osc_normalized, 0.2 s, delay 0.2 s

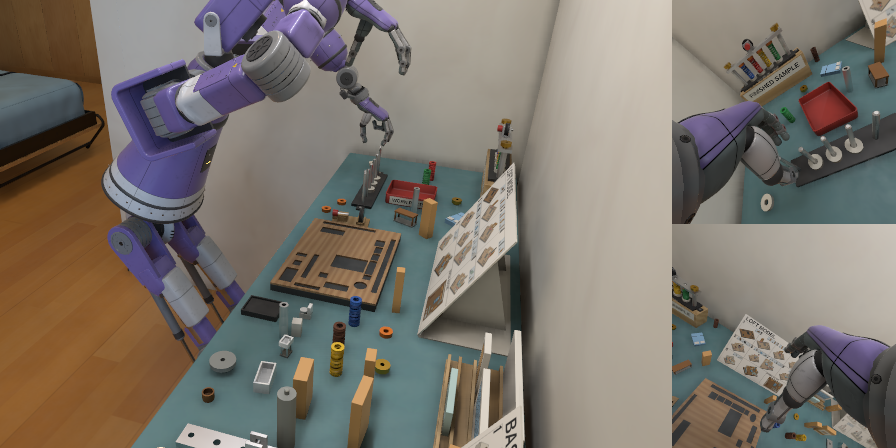R 462 -26 1304, 0 0 -100, 100 0 0, 96, tips 15 -12 123, 21 106 124, 4 106 125, -13 107 122. L 374 514 945, 0 0 -100, -99 -11 0, 45, tips 15 -17 124, 23 -76 125, 6 -77 125, -10 -40 66. Base. Camera 687 -1196 1552, -21 86 -47, 96 27 6

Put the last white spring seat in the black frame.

[0.000, 0.000, 0.000, 0.000, 0.000, 0.000, -1.00, 0.000, 0.000, 0.000, 0.000, 0.000, 0.000, 0.000, 0.000, 0.000, 0.000, 0.000, 0.000, -0.047, 0.300, -0.024, 0.002, 0.003, 0.080, 0.07, 0.000, 0.000, 0.000, 0.000, 0.000, 0.000, 0.000, 0.000, 0.000, 0.000, 0.000, 0.000, 0.000, 0.000, 0.000]
